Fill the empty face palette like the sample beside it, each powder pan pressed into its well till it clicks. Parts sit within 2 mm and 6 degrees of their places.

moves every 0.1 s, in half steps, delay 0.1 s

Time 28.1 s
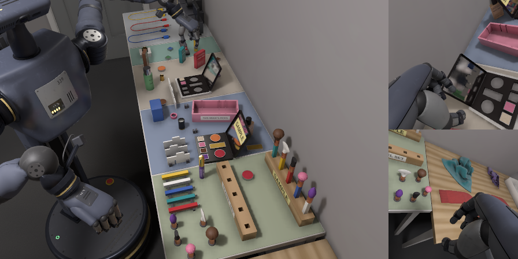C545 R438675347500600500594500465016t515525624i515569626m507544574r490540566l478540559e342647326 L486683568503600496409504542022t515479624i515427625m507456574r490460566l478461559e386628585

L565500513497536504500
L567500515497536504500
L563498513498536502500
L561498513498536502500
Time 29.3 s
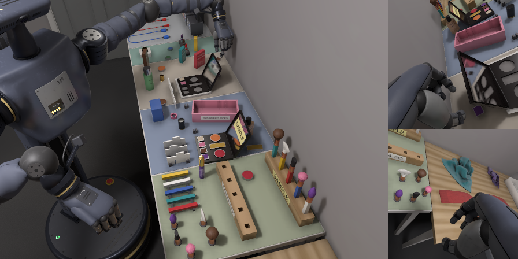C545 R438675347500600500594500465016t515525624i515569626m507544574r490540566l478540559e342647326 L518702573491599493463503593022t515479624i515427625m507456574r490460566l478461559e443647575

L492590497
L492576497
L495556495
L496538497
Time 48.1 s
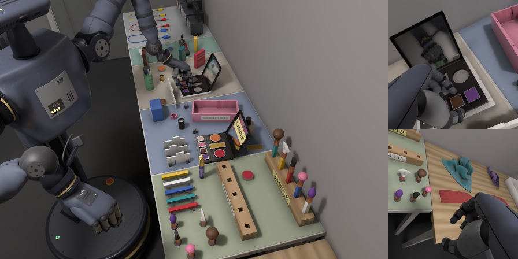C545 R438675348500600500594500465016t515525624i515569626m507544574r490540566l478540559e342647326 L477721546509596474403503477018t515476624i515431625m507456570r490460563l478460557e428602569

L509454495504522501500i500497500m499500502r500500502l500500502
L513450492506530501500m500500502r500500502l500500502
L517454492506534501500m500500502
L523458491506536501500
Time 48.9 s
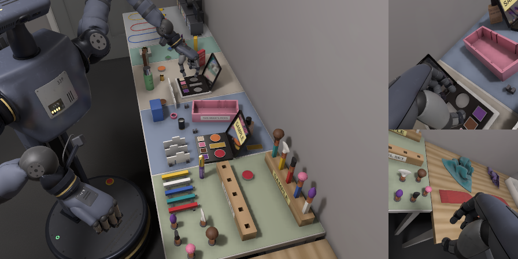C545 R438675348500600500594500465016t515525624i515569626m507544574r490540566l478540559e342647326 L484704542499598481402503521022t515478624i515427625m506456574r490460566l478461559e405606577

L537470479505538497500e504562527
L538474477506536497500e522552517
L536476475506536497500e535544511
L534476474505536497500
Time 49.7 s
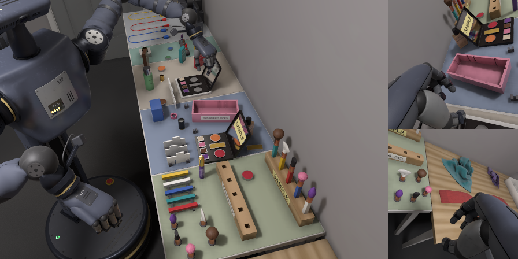C545 R438675348500600500594500465016t515525624i515569626m507544574r490540566l478540559e342647326 L499694532495599491429503570022t515478624i515427625m506456574r490460566l478461559e414629585

L528488461503536494500
L526490461503536494500
L524494459503536494500
L524494457503536494500
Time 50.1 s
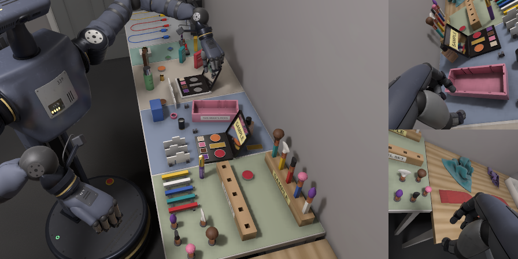C545 R438675348500600500594500465016t515525624i515569626m507544574r490540566l478540559e342647326 L506691523497600494451504587022t515478624i515427625m506456574r490460566l478461559e426636583

L522494457503536494500
L522494457501536494500
L525496451501532494500
L530494442501528494500
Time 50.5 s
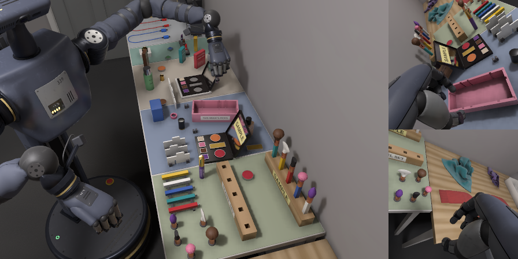C545 R438675348500600500594500465016t515525624i515569626m507544574r490540566l478540559e342647326 L511690513501600496477504597022t515478624i515427625m506456574r490460566l478461559e438643578

L536492430501518496500
L544490415500508498500
L550490406
L552490404
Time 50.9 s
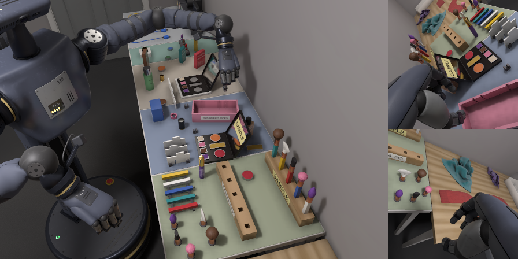C545 R438675348500600500594500465016t515525624i515569626m507544574r490540566l478540559e342647326 L521688494502600496489504599022t515478624i515427625m506456574r490460566l478461559e456653564

L553492407
L553494408e560510416
L555494409e557500409
L557496409
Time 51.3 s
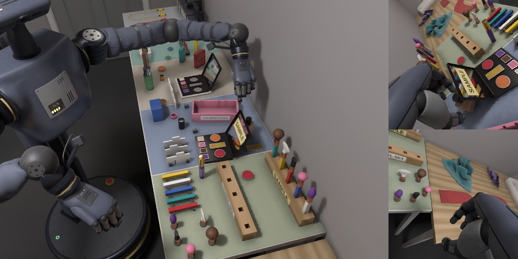C545 R438675348500600500594500465016t515525624i515569626m507544574r490540566l478540559e342647326 L533686474502600496489504599022t515478624i515427625m506456574r490460566l478461559e470656545

L557502413
L554506421
L545514436
L532524456
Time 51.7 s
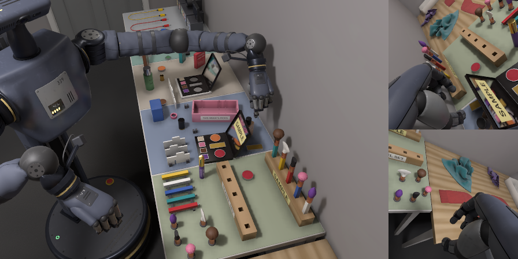C545 R438675347500600500594500465016t515525624i515569626m507544574r490540566l478540559e342647326 L543687458502600496489504599022t515478624i515427625m506456574r490460566l478461559e477656527

L517524476
L507512491
hold
hold
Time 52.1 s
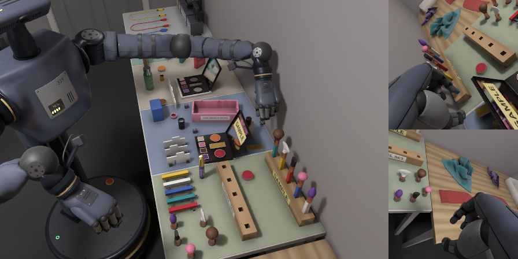C545 R438675348500600500594500465016t515525624i515569626m507544574r490540566l478540559e342647326 L547691453502600496488504599022t515478624i515427625m506456574r490460566l478461559e479656518

hold
L500534500
L500570498
L503590496
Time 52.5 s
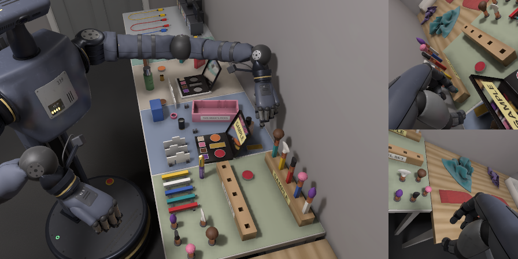C545 R438675347500600500594500465016t515525624i515569626m507544574r490540566l478540559e342647326 L547696453502600497488504599022t515478624i515427625m506456574r490460566l478461559e479657518

L503594496e495534491
L500586498
L500570498
L500554498
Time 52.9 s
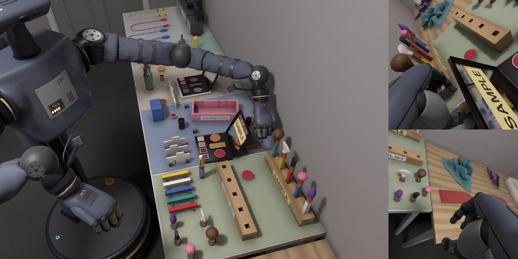C545 R438675347500600500594500465016t515525624i515569626m507544574r490540566l478540559e342647326 L547717452502600496488504599022t515478624i515427625m506456574r490460566l478461559e478667515

L500538500
L500518500
hold
hold
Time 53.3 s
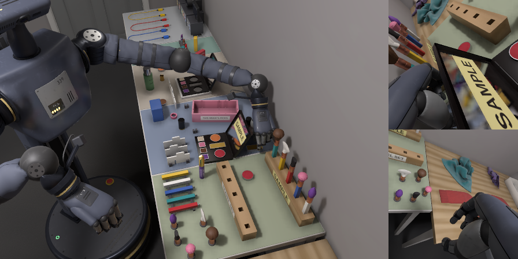C545 R438675347500600500594500465016t515525624i515569626m507544574r490540566l478540559e342647326 L547722452503600496488504599022t515478624i515427625m506456574r490460566l478461559e477669514

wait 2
L500514500t500495500i500505500
L500526500
L500522500i500505500
L502506500502500500500t500496500i500505500
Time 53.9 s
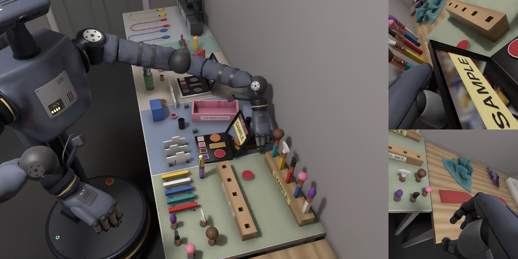C545 R438675348500600500594500465016t515525624i515569626m507544574r490540566l478540559e342647326 L547725452502600496488504599016t515475624i515431626m506456574r490460566l478461559e477670513

L500500500i500505500
L500500500500500500500t500496500i500505500
L500500500t500499500i500501500
Lt500497499i500505499m500500499
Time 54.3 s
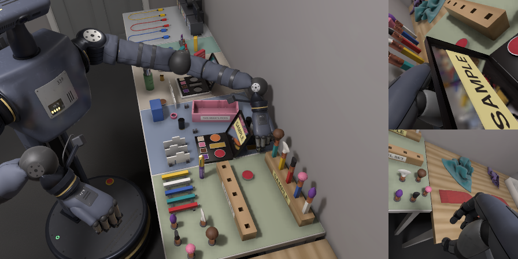C545 R438675347500600500594500465016t515525624i515569626m507544574r490540566l478540559e342647326 L547726452502600497488503599011t515472624i515435626m506456574r490460566l478461559e477670512

Lt501492498i501509497m500500497r500500497l501500498
Lt501490498i502511497
Lt501489497m500500497r500500497l501500497
Lm500500497r500500497
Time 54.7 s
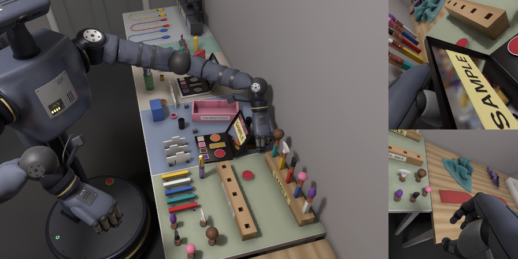C545 R438675347500600500594500465016t515525624i515569626m507544574r490540566l478540559e342647326 L547726452502600497488503599010t515471624i516437625m506456571r490460563l479460557e477670512

L500494500i501510497m500500497l500500498
L502470498m500500497r500500497l500500498
L506440497500500498500
L506414499501500492500t501491498m500500497r500499497l500499498
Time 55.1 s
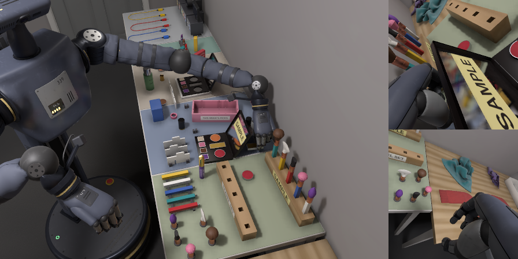C545 R438675347500600500594500465016t515525624i515569626m507544574r490540566l478540559e342647326 L548721452503600497488503599009t515471624i516437625m506456568r490460560l479460555e477669513

L506398501502500488500e505456533
L504392503501500490500m500500497r500499497l500499498
L501394506501498494500
L489404523
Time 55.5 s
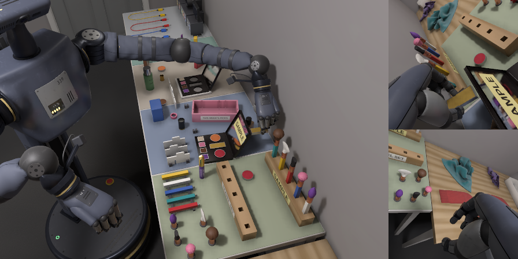C545 R438675348500600500594500465016t515525624i515569626m507544574r490540566l478540559e342647326 L549697452510599498488503599010t515471624i516437625m506456564r490459557l478459552e479658519

L476418543500498500500t501490497m500499498r499499499l500499499
L462446569500496502500
L452472586499496504500e470492597
L449492594499498506500
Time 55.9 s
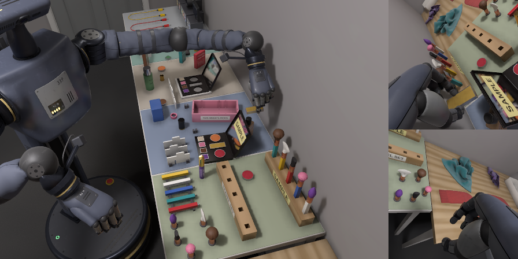C545 R438675347500600500594500465016t515525624i515569626m507544574r490540566l478540559e342647326 L542684466510600499485503599010t515471624i516437625m506455562r490458556l478458551e475655536

L449498592499498508500
L447502592499498508500
L447502592499498508500
L447500593499498506500
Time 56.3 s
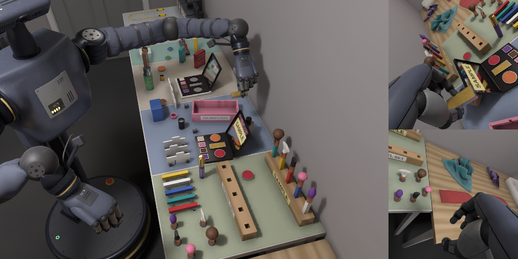C545 R438675347500600500594500465016t515525624i515569626m507544574r490540566l478540559e342647326 L532684484506600498484503599010t515471624i516437625m506455562r490458556l478458551e467655551

L447500593499496506500
L447500592
L447500592502498502500
L447500592502498502500
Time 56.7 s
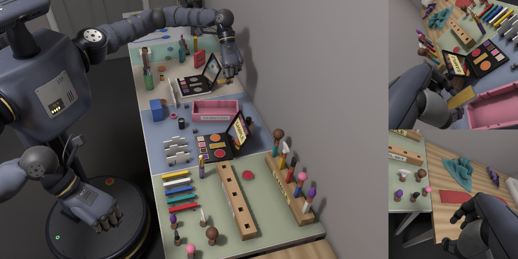C545 R438675348500600500594500465016t515525624i515569626m507544574r490540566l478540559e342647326 L520684504503600498481503598010t515471624i516437625m506455562r490458556l478458551e453650568

L447500592500496502500
L445500593e421462545
L447500593502498500500
L447500592502496500500
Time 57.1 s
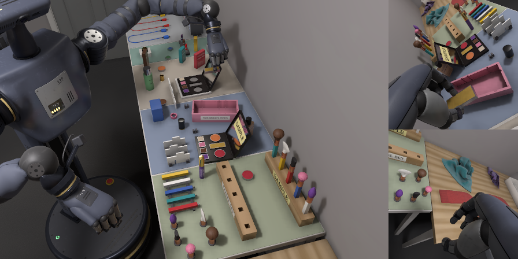C545 R438675348500600500594500465016t515525624i515569626m507544574r490540566l478540559e342647326 L506684527503600498479502598010t515471624i516437625m506455562r490458556l478458551e431640582

L447502592
L447512590500498502500
L452530584500498502500
L463558565
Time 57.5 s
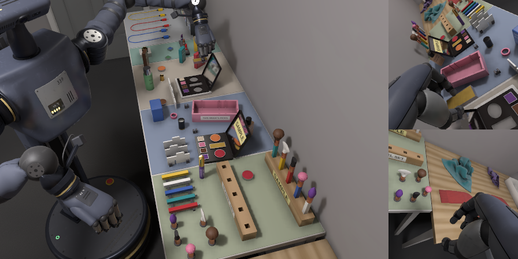C545 R438675347500600500594500465016t515525624i515569626m507544574r490540566l478540559e342647326 L496686544503600499477502597010t515471624i516437625m506455562r490458556l478458551e418635585

L474582545502498500500
L486596524
L497600510
L500590500
